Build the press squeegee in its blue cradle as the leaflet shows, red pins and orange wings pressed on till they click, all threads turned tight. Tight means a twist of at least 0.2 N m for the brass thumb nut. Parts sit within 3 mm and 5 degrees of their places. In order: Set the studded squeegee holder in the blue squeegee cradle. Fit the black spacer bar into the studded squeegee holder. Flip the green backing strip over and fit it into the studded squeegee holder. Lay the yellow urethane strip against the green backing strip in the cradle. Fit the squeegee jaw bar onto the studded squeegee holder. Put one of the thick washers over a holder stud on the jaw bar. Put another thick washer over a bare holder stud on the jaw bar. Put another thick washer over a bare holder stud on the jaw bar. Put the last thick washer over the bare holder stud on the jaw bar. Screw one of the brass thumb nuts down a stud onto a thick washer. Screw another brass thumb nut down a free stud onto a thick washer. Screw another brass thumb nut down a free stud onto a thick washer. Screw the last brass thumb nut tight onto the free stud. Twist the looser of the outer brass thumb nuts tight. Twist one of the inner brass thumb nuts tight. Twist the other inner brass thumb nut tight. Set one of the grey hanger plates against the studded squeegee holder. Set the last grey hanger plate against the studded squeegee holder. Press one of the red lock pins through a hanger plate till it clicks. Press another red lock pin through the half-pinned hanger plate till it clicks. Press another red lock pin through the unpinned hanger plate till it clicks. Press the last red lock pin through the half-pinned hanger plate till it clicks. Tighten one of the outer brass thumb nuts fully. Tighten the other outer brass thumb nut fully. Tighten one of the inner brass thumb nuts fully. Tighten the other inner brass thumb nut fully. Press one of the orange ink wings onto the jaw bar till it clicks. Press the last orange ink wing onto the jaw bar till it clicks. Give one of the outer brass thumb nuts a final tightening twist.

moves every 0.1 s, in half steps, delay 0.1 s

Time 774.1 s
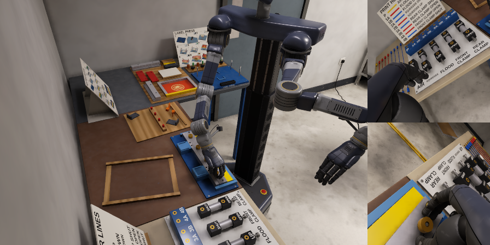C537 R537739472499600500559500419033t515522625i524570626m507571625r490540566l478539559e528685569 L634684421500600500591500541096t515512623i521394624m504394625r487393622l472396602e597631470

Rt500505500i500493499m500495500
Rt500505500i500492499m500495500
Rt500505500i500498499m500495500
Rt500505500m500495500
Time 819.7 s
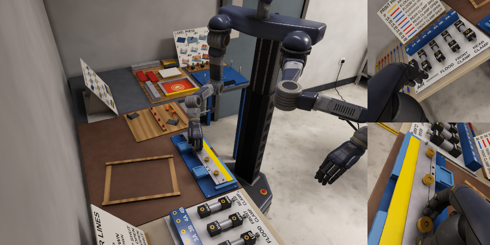C537 R518738519500600500511500401030t515525624i523570625m506569625r490540566l478539559e547702612 L634684421500600500591500541096t515512623i521394624m504394625r487393622l472396602e597631470

Rt500504500i500496500m500495500
Rt500505500m500495500
Ri500496500m500495500
Rt500502500i500496500m501500500
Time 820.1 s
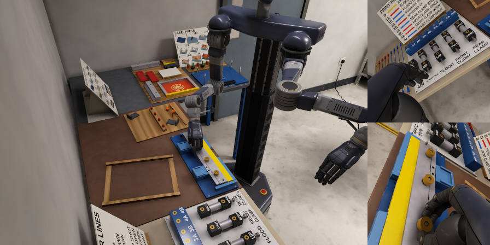C537 R518738519500600500511500401020t515530625i523566625m506564626r490540566l478539559e547702612 L634684421500600500591500541096t515512623i521394624m504394625r487393622l472396602e597631470

Rt500506498i500498499m500497498
Rt502519494i499493498m500491496r500500498l500500498
Rt503530488i498488496m499485494r500500497l501500497
R501498504500502500500t503523491i498490497m499488495
R501498503500514500500t503523491i498489497m499488495r500500497l501501497
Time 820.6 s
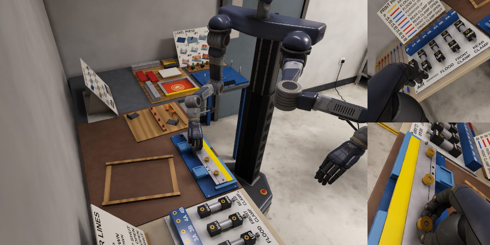C537 R518739519500600500510500401016t515533624i524565625m506562625r490540564l479539557e547702612 L634684421500600500591500541096t515512623i521394624m504394625r487393622l472396602e597631470

R501498503500530500500t503523491i499488496r500500497
R501498503500536500500l501501498
R501498503500536500500r500500497l500500498
R501498503500536500500
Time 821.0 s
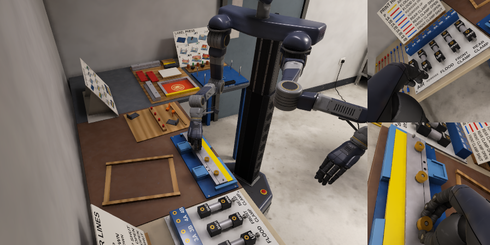C537 R518739519500600501489501401015t515533624i524564625m505562625r490540561l479540554e548702614 L634684421500600500591500541096t515512623i521394624m504394625r487393622l472396602e597631470

R499498502500536500500t504527489i498487496m500486494r500501497l500500498
R501498503500536500500l500501498
R501498503500538500500
R501498503500538500500i497487496r500501499
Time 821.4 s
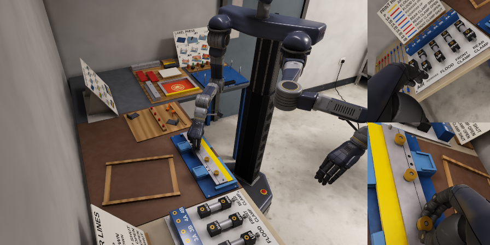C537 R518739519500600501462501407015t514533624i525564625m506562625r490541558l479541552e549702617 L634684421500600500591500541096t515512623i521394624m504394625r487393622l472396602e597631470

R501498503499536502500t505528488l500501499
R499498502499536502500t506529487i497486495r499501499
R499498502500538500500t506532486i498485495m499484493r499501499
R499498502500538500500
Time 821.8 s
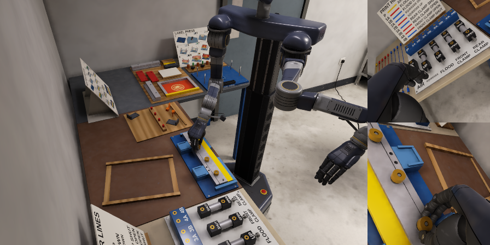C537 R518739519499600501438500421015t514533624i524564625m506562625r490542557l478542551e548702616 L634684421500600500591500541096t515512623i521394624m504394625r487393622l472396602e597631470

R499498502498534499500t507531486r500501499
R500498500498522499500t508531486i496484494m501488494
hold
hold
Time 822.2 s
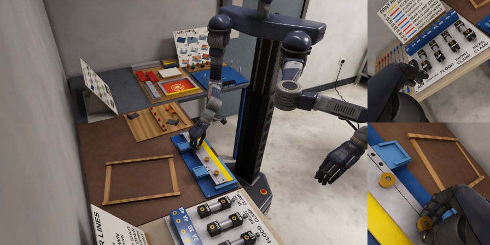C537 R518739519499600500424500435013t512534624i525564625m505559624r490543556l478542551e547702614 L634684421500600500591500541096t515512623i521394624m504394625r487393622l472396602e597631470

hold
R500498500500514500500
R500498500500526500500
R500498500500532500500t509531486i497483494
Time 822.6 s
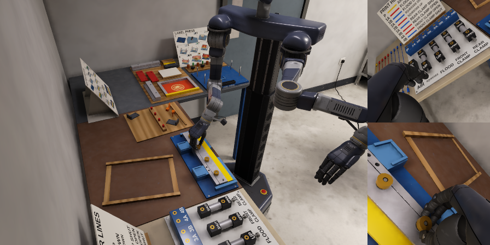C537 R518739519499600501419500441013t512534624i524564625m505559624r490543556l478542551e546702613 L634684421500600500591500541096t515512623i521394624m504394625r487393622l472396602e597631470

R500498500500532500500
R500498500500530500500t512531485
R498498499498528499500
R498498499498518499500
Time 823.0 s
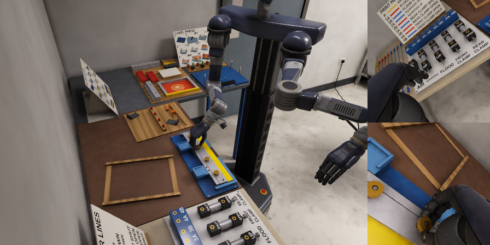C537 R518739519499600501409500458013t511534624i524564625m506560624r490543556l478542551e544702608 L634684421500600500591500542096t515512623i521394624m504394625r487393622l472396602e597631470

hold
Rt514532485
hold
R497498501501504498500
R498498499501514498500t515532485
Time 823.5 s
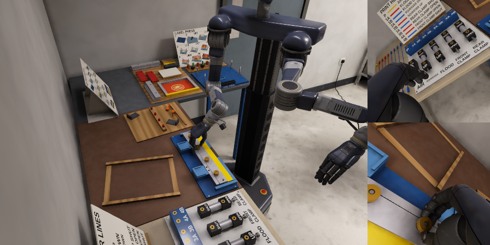C537 R518739519499600500406499465013t510534623i525564625m506559624r490543556l478542551e544702607 L634684421500600500591500541096t515512623i521394624m504394625r487393622l472396602e597631470

R498498499500526500500
R498498499500532500500t516532484i496483493
R498498499500534500500
R498498499498532499500t517533484
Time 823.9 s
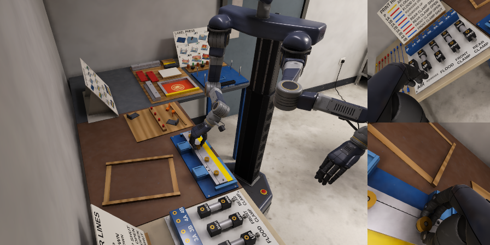C537 R519739519499600501402499480013t510533623i525563625m506559624r490543556l478542551e542701602 L634684421500600500591500541096t515512623i521394624m504394625r487393622l472396602e597631470

R497498501498528499500
R499496497499518497500t517532485i497482493m500491496
Ri498481493m500497499
Ri498480492m500503502
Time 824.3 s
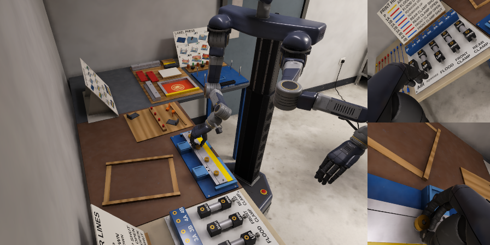C537 R519739520500600501400500499007t513535623i523565625m506550620r490543556l478542551e541700598 L634684422500600500591500541096t515512623i521394624m504394625r487393622l472396602e597631470

hold
R498498495t512524490i497484495m500501501
R499498497t504508498i498495499m500499500
R499496502500500500500t500499500i500501500m500500499
R499494504t500498500i500502500m500501499
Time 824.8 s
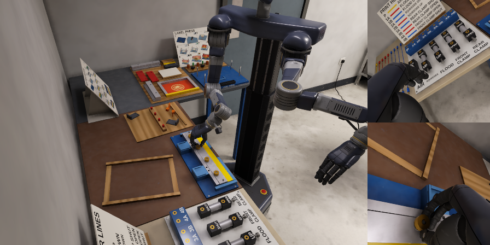C537 R519739520500600501400500500009t513534624i523566625m506552622r490543556l478542551e541700598 L634684421500600500591500542096t515512623i521394624m504394625r487393622l472396602e597631470

R501490504t501497500i500503500m500503500
R501488504t501497500i500504500m500505501
R501488504t502489500i500508500m501517503r500498504l500498504
R501488504t502490500i500505500m501517503r500499504l500499503
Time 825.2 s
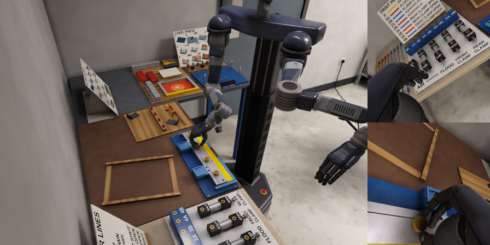C537 R519737520499600501400499500017t513530624i523570625m506556622r490543556l478542551e541700598 L634684421500600500591500542096t515512623i521394624m504394625r487393622l472396602e597631470

R501488503i500501500r500498507l501498506
R499488502t501498500m500505501l501500503
Rr500500504l500500503
Rt500500501m500501501r500500502l500500502
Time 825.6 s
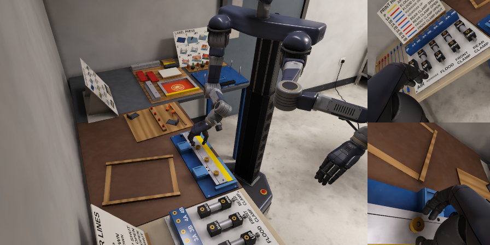C537 R518734520500600501400500500035t515521624i523572625m506571625r490540563l479540556e541700597 L634684421500600500591500541096t515512623i521394624m504394625r487393622l472396602e597631470

Rr500500502
Rr500500502
Rt500501500i500499500m500499500l501499502
R501496503500492500500r500500501
R501494503500480500500
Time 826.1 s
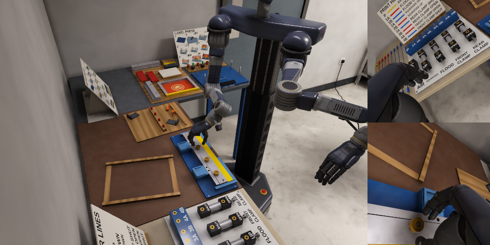C537 R519734520500600501400500499035t515522625i523572625m506572625r490541566l479539559e541700597 L634684421500600500591500541096t515512623i521394624m504394625r487393622l472396602e597631470

R499496502500466500500
R499496504498456499500
R499496504498448499500
R499496502498444499500
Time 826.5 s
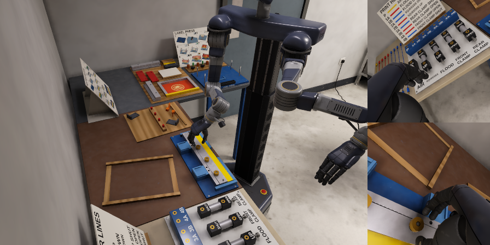C537 R519733520500600501404500471034t515522624i523571625m506571625r490540566l479539560e542701603 L634684421500600500591500541096t515512623i521394624m504394625r487393622l472396602e597631470

R499496502500442500500
R500498500499440502500
R500498500497440501500
R499498502498440499500
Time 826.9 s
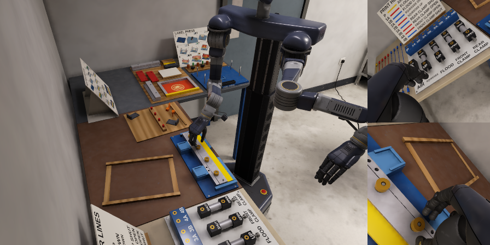C537 R519733520499600501426500432034t515522624i523571625m506571625r490540566l479539560e546702613 L634684421500600500591500541096t515512623i521394624m504394625r487393622l472396602e597631470

R499498502500440500500
R499498502500440500500
R499498502500440500500
R499498502500440500500
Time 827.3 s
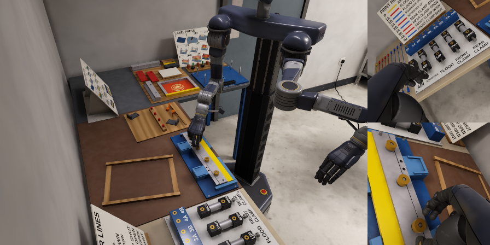C537 R518733519500600500464500407034t515522624i523571625m506571625r490540566l479539560e549702616 L634684421500600500591500541096t515512623i521394624m504394625r487393622l472396602e597631470

R499500502498446499500
R499502502498452499500
R499502502500462500500
R499504502500474500500
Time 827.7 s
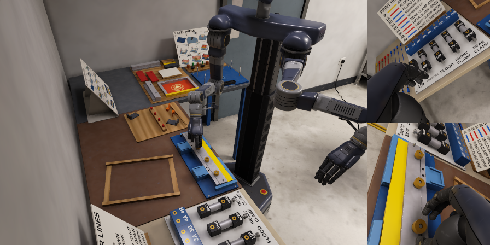C537 R518733519500600500502500400034t515522624i523571625m506571625r490540566l479539560e548702613 L634684421500600500591500541096t515512623i521394624m504394625r487393622l472396602e597631470

R499502502500486500500
hold
hold
R501510504
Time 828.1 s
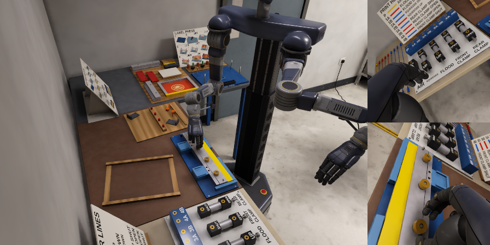C537 R518733519500600500511500401034t515522624i523571625m506571625r490540566l479539560e546702611 L634684421500600500591500541096t515512623i521394624m504394625r487393622l472396602e597631470

R499520502
R499522502
R499520502
R499512502500500500500
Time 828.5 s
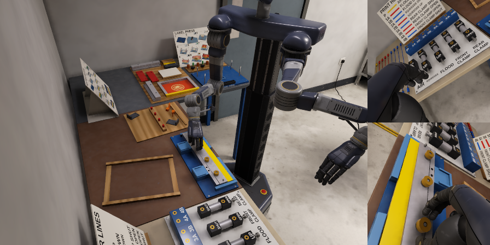C537 R518737519500600500511500401034t515522624i523571625m506571625r490540566l479539560e547702612 L634684421500600500591500541096t515512623i521394624m504394625r487393622l472396602e597631470

hold
hold
Rt500504500i500496500m500496500
Rt500505500m500495500
Rt500505500i500496500m500495500
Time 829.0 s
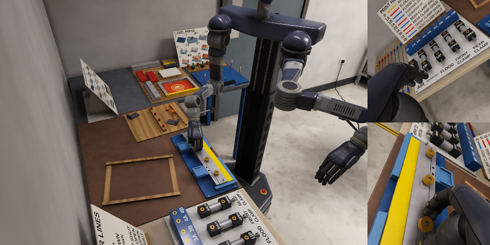C537 R518738519500600500511500401030t515524624i523569625m506569625r490540566l479539560e547702612 L634684421500600500591500541096t515512623i521394624m504394625r487393622l472396602e597631470

Rt500505500i500496500m500495500
Rt500505500i500495500m500495500
Rt500505500i500501500m500500499
R501500504t500504500i500501500
